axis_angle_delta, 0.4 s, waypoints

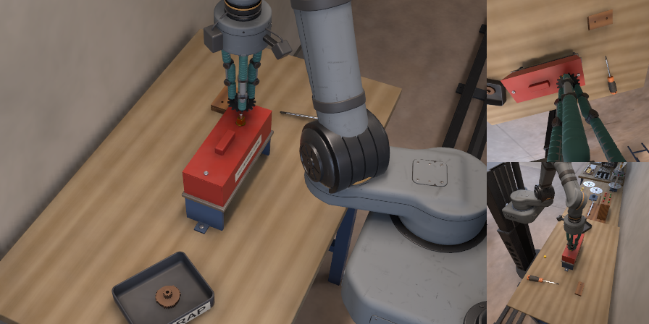R 473 -172 195, 1 -1 -100, 46 -89 1, 26. Base. Camera 70 694 1059, 28 -61 -74, -91 -42 0

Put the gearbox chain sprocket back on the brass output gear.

position: -0.4 1.2 -2.3; rotation: 0.24 0.87 -0.42 0.7; gripper: 1.6
base: 0.0 0.0 0.0
